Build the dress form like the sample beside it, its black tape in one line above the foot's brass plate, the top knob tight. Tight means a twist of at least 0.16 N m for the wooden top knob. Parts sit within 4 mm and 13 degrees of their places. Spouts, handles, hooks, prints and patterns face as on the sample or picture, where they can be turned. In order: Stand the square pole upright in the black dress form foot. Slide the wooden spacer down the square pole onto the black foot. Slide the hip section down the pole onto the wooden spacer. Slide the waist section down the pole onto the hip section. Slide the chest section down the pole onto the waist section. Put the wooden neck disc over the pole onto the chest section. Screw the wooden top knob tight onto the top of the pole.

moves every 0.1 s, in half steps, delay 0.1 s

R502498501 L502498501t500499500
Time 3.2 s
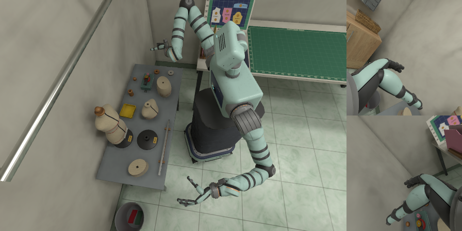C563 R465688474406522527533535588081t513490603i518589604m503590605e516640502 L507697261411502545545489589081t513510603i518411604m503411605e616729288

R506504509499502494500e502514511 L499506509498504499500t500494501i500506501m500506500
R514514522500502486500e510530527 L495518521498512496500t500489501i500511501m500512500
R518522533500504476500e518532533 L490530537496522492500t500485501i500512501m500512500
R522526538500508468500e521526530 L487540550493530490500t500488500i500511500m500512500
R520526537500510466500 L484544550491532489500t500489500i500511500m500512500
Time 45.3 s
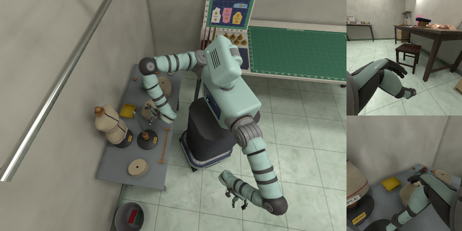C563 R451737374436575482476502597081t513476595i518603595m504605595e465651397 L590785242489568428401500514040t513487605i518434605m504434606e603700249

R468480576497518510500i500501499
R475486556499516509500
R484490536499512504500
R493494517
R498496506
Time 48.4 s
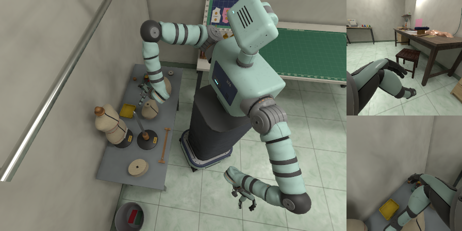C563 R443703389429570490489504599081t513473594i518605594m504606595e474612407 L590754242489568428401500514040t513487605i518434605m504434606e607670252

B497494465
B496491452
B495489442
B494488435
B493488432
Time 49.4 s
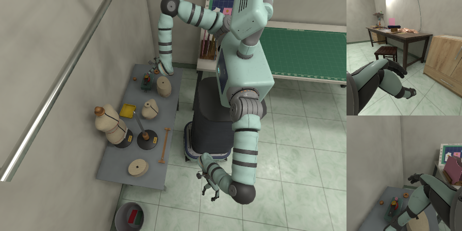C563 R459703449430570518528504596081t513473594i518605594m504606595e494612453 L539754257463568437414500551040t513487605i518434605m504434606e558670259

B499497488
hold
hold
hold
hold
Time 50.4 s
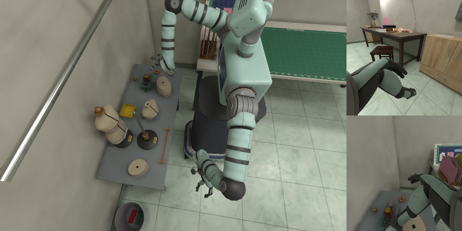C563 R463705455431569523535504593081t513473594i518605594m504606595e497614458 L533754260460568439417500555040t513487605i518434605m504434606e552670262

R522554483502532504500e480560456
R522556483500534503500e484570471
R520554485500536503500e488568482
R520552490500536503500e493560475
R518550488499536502500e497562480
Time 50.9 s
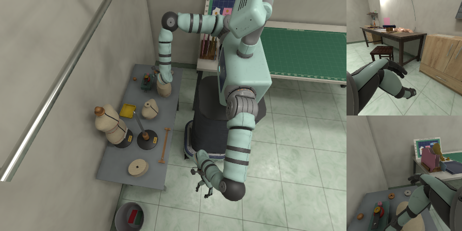C563 R469720451440566544563504578081t513473594i518605594m504606595e493632450 L533754260460568439417500555040t513487605i518434605m504434606e552670261

R518552488499536502500e499572492
R516556492499536502500e501580498
R513560492500534500500e507582497
R513562495500532500500e512584497
R512568501499522502500e518588506
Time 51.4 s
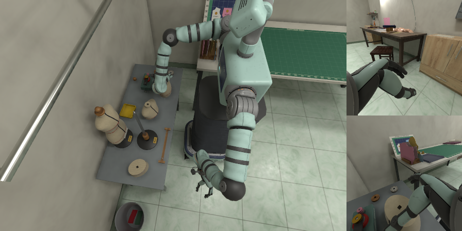C563 R474736448459566563586505551081t513473594i518605594m504606595e493652447 L533754260460568439417500555040t513487605i518434605m504434606e552670262

R508570506499512502500e523590509
R504552508e523568506
R501530508499500502500e515540506
R501516506e509524504
R502508504e507516505
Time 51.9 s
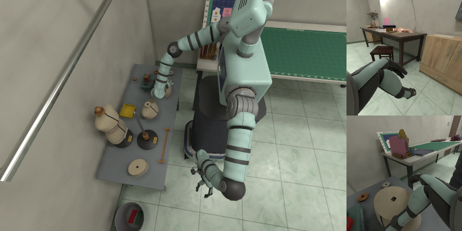C563 R475752449467565568592505540081t513473594i518605594m504606595e498672448 L533754260460568439417500555040t513487605i518434605m504434606e552670262

R500502503
hold
hold
hold
hold
R499508509
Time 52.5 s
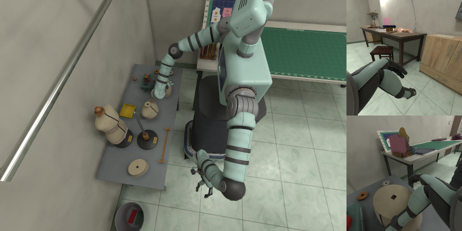C563 R475754450466566568591505540081t513473594i518605594m504606595e499674448 L533754260460568439417500555040t513487605i518434605m504434606e552670262

R497520518500502500500
R496522519
R496518517
R496516517
R494512515
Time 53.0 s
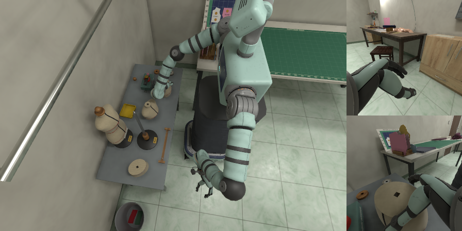C563 R474759453467566568592505539081t513473594i518605594m504606595e502679448 L533754260460568439417500555040t513487605i518434605m504434606e552670262

R499506509
hold
hold
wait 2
Rt500505503i500495503m500495503
hold
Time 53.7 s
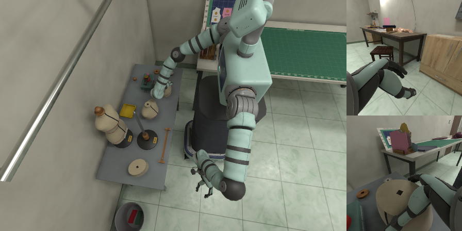C563 R473761455467566568592505540081t513473594i518605594m504606595e503681448 L533754260460568439417500555040t513487605i518434605m504434606e552670262

Ri500496504m500495504
Ri500497502m500496503
Rt500501501i500496503m500496503
Rt500502502i500494504m500500499
Rt500503502m500501499
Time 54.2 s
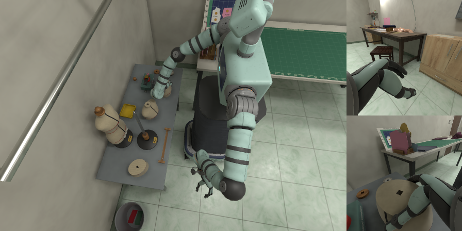C563 R473760455467566568592505540081t513479597i518599599m504600599e503681448 L533754260460568439417500555040t513487605i518434605m504434606e552670262

Rt500504502i500499500
Rt500504502
hold
Rt500501500i500499500
Rt500508502i500492503m500496501
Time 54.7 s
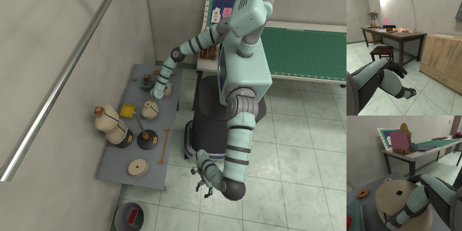C563 R473761455467566568592505540081t513483600i518597600m504601598e503681448 L533754260460568439417500555040t513487605i518434605m504434606e552670262

Rt500519505i499484505m500492502
Rt501527505i499479505m500490502
Rm500492502
Rt501526504i499480505m500492502
hold
hold
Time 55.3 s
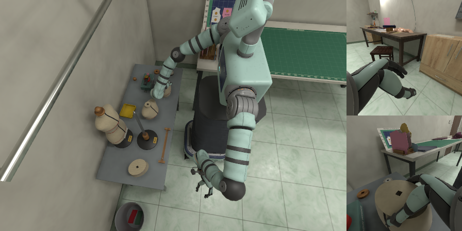C563 R473760455467565568592505540081t513487601i519594601m504597600e503681448 L533754260460568439417500555040t513487605i518434605m504434606e552670262

hold
hold
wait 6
R503496502
R503488502
R500482503
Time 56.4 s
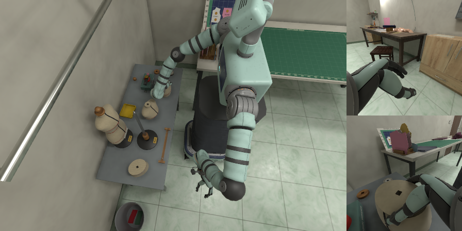C563 R473760455467566568592505540081t514488602i518594601m503597600e502681448 L533754260460568439417500555040t513487605i518434605m504434606e552670262

R500480503
R502482501
R503482500
R502484501t500524503m501490502
hold
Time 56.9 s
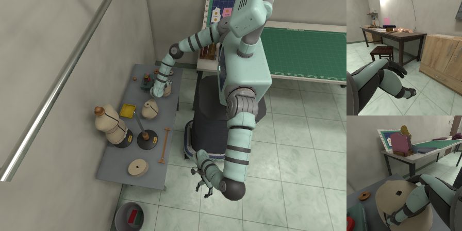C563 R473756455467566568592505540081t513489602i518594601m503598600e500677451 L533754260460568439417500555040t513487605i518434605m504434606e552670262

hold
hold
R504482498500490500500
R503464495500480500500
R500454490500472500500
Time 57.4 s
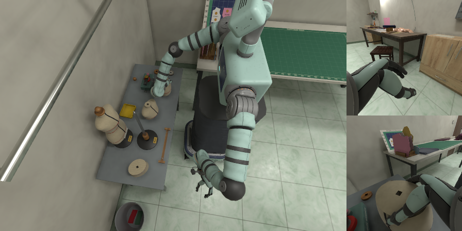C563 R473753454463566566589505545081t512489602i518594601m503598600e499674452 L533754260460568439417500555040t513487605i518434605m504434606e552670262

R497452483500468500500
R497456480502466501500
R497460480502464501500
R496464482500464500500
R496466482501466498500
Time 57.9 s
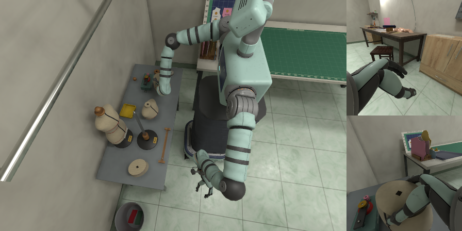C563 R471742449443565550570506571081t512489602i518594601m503598600e495662455 L533754260460568439417500555040t513487605i518434605m504434606e552670262

R496470482503466500500
R496472482502464501500
R497472483499464502500
R496472485500464500500
R495474487502464501500t501523503i498480505
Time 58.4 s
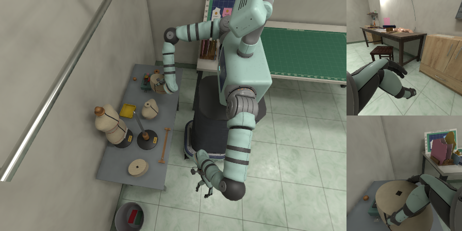C563 R469734443429565528541505591081t512489602i518594601m503598600e494655457 L533754260460568439417500555040t513487605i518434605m504434606e552670262

R495476487502464501500
R494476484500464500500
R494476484500466500500
R495476487499466502500
R495476487499464502500
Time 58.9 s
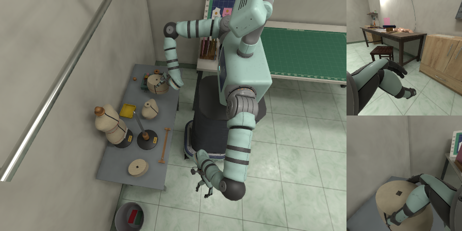C563 R466728437424565503507505600081t512489602i518595601m503598600e493651462 L533754260460568439417500555040t513487605i518434605m504434606e552670262

R495476487502464501500
R495476487502464501500
R495476487500464500500
R493476485499464502500
R492476487499464502500t501522503m501489503
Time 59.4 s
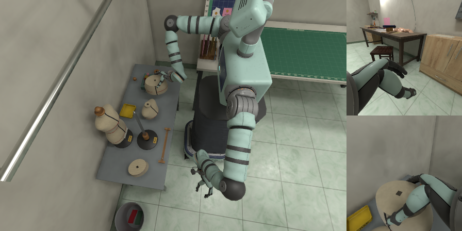C563 R464723432427564476472505596081t512489602i518595601m503598600e495646469 L533754260460568439417500555040t513487605i518434605m504434606e552670262

R492476487500464500500
R493476485500464500500
R493476485500464500500
R490476486499464502500
R490476486499464502500e513472527
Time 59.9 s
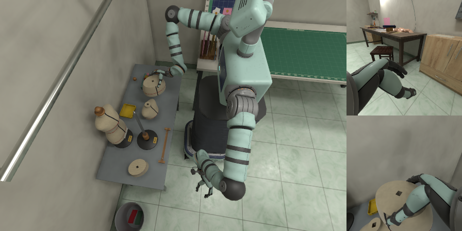C563 R462717426440564452441505580081t512488602i517594601m503597600e496636475 L533754260460568439417500555040t513487605i518434605m504434606e552670262

R490474486500464500500e517478534
R489472487500464500500e516468526
R486466482499464502500e512458511
R481458474499464502500
R479448468500464500500
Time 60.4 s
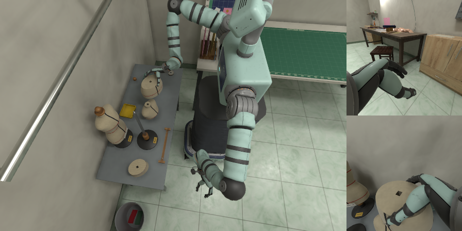C563 R458710420460564434417505555081t513488602i517594601m503597600e500627481 L533754260460568439417500555040t513487605i518434605m504434606e552670261

R474438464500464500500
R469428458499466502500
R466420451499466502500
R464416450500470500500e513446475
R464414450500474500500e511452471
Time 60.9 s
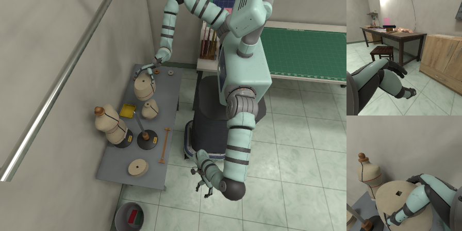C563 R450692407485564425403505524081t513488602i517594601m503597600e504612479 L533754260460568439417500555040t513487605i518434605m504434606e552670261

R463412449499478502500
R466412448497482500500
R467414450498486499500
R466414448500488500500
R467414447499490502500
